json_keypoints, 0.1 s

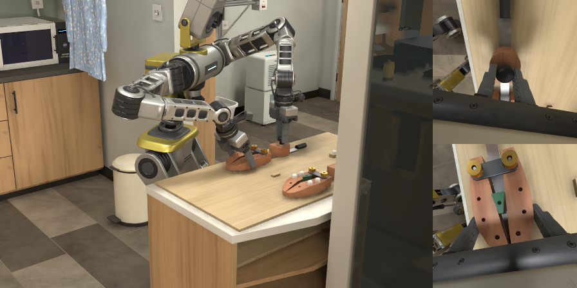R 318 -233 34, 24 44 -87, 88 -48 0, 86. L 407 -73 71, 0 0 -100, 74 -67 0, 28. Base. Camera 897 -1921 712, -35 88 -33, 93 37 1
{"right": {"points": [289.8, -285.8, 137.9, 271.9, -207.7, 34.0, 364.8, -258.5, 33.8]}, "left": {"points": [406.9, -72.9, 191.4, 424.5, -89.1, 71.4, 388.9, -57.1, 71.4]}, "base": [0.0, 0.0, 0.000]}

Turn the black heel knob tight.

{"right": {"points": [289.6, -286.2, 137.9, 272.9, -208.9, 33.9, 363.4, -258.4, 33.7]}, "left": {"points": [407.4, -72.2, 191.5, 410.4, -81.8, 71.5, 403.9, -62.7, 71.5]}}
